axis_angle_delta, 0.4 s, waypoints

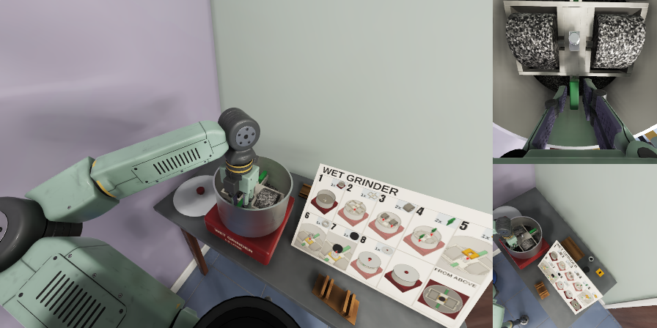R 547 20 186, 1 1 -100, -50 -87 -1, 28. Base. Camera 242 1 581, 78 0 -62, 1 -100 0

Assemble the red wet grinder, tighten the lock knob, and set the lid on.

position: 0.0 0.0 2.2
